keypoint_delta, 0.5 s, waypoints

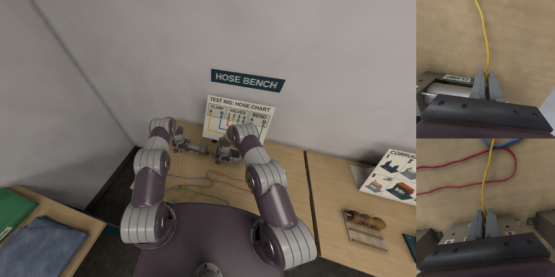R 96 846 463, -1 100 -2, -95 0 30, 10. L -188 845 554, -1 100 -1, -96 0 30, 10. Base. Camera 899, 0 78 62, 100 0 0

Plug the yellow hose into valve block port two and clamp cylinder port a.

R507500520489499504509499497 L505499520511501497491501503 B500500500
